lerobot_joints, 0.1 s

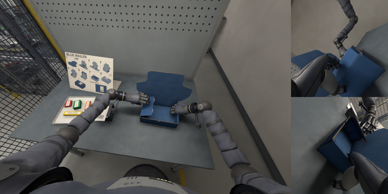R joints 14 27 -18 93 54 -69 -73, 518 -203 20, 31 -12 -94, 16 98 -7, 60, tips 15 14 125, 18 98 124, 4 79 125, -13 79 121, -27 82 109. L joints 32 26 -38 70 114 -64 -109, 539 48 95, 25 -62 -74, 24 78 -58, 60, tips 15 -9 124, 21 -85 125, 4 -84 126, -12 -85 122, -27 -86 109. Torso joints 824. Base. Head 4 51. Camera 122 6 680, 63 5 -77, 8 -100 0
{"right_j1.pos": 14.0, "right_j2.pos": 27.1, "right_j3.pos": -18.2, "right_j4.pos": 92.8, "right_j5.pos": 53.6, "right_j6.pos": -68.6, "right_j7.pos": -72.9, "right_grip.pos": 62, "right_thumb_x.pos": 15.2, "right_thumb_y.pos": 13.8, "right_thumb_z.pos": 124.6, "right_index_x.pos": 18.4, "right_index_y.pos": 98.2, "right_index_z.pos": 123.6, "right_middle_x.pos": 3.7, "right_middle_y.pos": 79.1, "right_middle_z.pos": 125.3, "right_ring_x.pos": -12.5, "right_ring_y.pos": 79.3, "right_ring_z.pos": 121.2, "right_little_x.pos": -27.1, "right_little_y.pos": 82.2, "right_little_z.pos": 109.4, "left_j1.pos": 31.9, "left_j2.pos": 25.6, "left_j3.pos": -38.4, "left_j4.pos": 70.2, "left_j5.pos": 114.5, "left_j6.pos": -64.0, "left_j7.pos": -108.6, "left_grip.pos": 63, "left_thumb_x.pos": 15.1, "left_thumb_y.pos": -9.1, "left_thumb_z.pos": 124.3, "left_index_x.pos": 20.9, "left_index_y.pos": -85.0, "left_index_z.pos": 125.3, "left_middle_x.pos": 4.2, "left_middle_y.pos": -84.2, "left_middle_z.pos": 125.6, "left_ring_x.pos": -12.5, "left_ring_y.pos": -84.7, "left_ring_z.pos": 121.8, "left_little_x.pos": -27.3, "left_little_y.pos": -86.5, "left_little_z.pos": 109.2, "t1.pos": 823.7, "forward.pos": 0.0, "left.pos": 0.0, "turn_left.pos": 0.0, "pan.pos": 4.3, "tilt.pos": 50.9}

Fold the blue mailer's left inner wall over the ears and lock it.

{"right_j1.pos": 14.5, "right_j2.pos": 26.5, "right_j3.pos": -19.8, "right_j4.pos": 91.1, "right_j5.pos": 51.2, "right_j6.pos": -68.9, "right_j7.pos": -72.5, "right_grip.pos": 46, "right_thumb_x.pos": 15.3, "right_thumb_y.pos": 13.9, "right_thumb_z.pos": 124.7, "right_index_x.pos": 24.4, "right_index_y.pos": 86.7, "right_index_z.pos": 126.1, "right_middle_x.pos": 3.7, "right_middle_y.pos": 79.1, "right_middle_z.pos": 125.3, "right_ring_x.pos": -12.5, "right_ring_y.pos": 78.9, "right_ring_z.pos": 121.1, "right_little_x.pos": -27.6, "right_little_y.pos": 82.2, "right_little_z.pos": 109.3, "left_j1.pos": 33.8, "left_j2.pos": 22.8, "left_j3.pos": -40.7, "left_j4.pos": 67.6, "left_j5.pos": 110.3, "left_j6.pos": -62.8, "left_j7.pos": -111.5, "left_grip.pos": 63, "left_thumb_x.pos": 15.2, "left_thumb_y.pos": -9.2, "left_thumb_z.pos": 124.3, "left_index_x.pos": 21.0, "left_index_y.pos": -85.4, "left_index_z.pos": 125.3, "left_middle_x.pos": 4.2, "left_middle_y.pos": -84.4, "left_middle_z.pos": 125.6, "left_ring_x.pos": -12.4, "left_ring_y.pos": -84.5, "left_ring_z.pos": 121.7, "left_little_x.pos": -27.0, "left_little_y.pos": -85.7, "left_little_z.pos": 109.2, "t1.pos": 823.0, "forward.pos": 0.0, "left.pos": 0.0, "turn_left.pos": 0.0, "pan.pos": 4.3, "tilt.pos": 50.9}
